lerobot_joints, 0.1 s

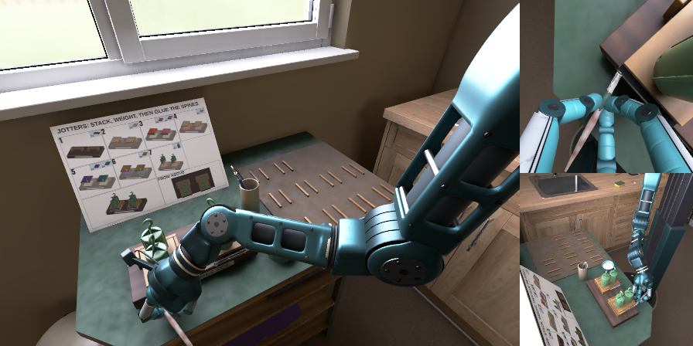R joints -67 3 88 45 -56 99, 185 428 30, 10 36 -93, 62 -75 -22, 1, tips 0 -14 152, 4 2 152, -6 4 152. Torso joints 762. Base. Camera -103 266 551, 80 -10 -59, -14 -99 -2
{"j1.pos": -66.8, "j2.pos": 3.3, "j3.pos": 88.2, "j4.pos": 45.4, "j5.pos": -56.3, "j6.pos": 98.5, "grip.pos": 1, "thumb_x.pos": 0.0, "thumb_y.pos": -14.4, "thumb_z.pos": 151.6, "index_x.pos": 4.2, "index_y.pos": 2.4, "index_z.pos": 151.7, "middle_x.pos": -6.5, "middle_y.pos": 3.7, "middle_z.pos": 151.9, "t1.pos": 761.6, "forward.pos": 0.0, "left.pos": 0.0, "turn_left.pos": 0.0}

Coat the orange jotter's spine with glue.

{"j1.pos": -63.9, "j2.pos": 0.8, "j3.pos": 90.9, "j4.pos": 46.6, "j5.pos": -58.4, "j6.pos": 96.5, "grip.pos": 7, "thumb_x.pos": 0.0, "thumb_y.pos": 2.2, "thumb_z.pos": 142.2, "index_x.pos": -17.6, "index_y.pos": -9.9, "index_z.pos": 134.5, "middle_x.pos": 15.7, "middle_y.pos": -8.8, "middle_z.pos": 135.2, "t1.pos": 761.6, "forward.pos": 0.1, "left.pos": 0.0, "turn_left.pos": 0.0}
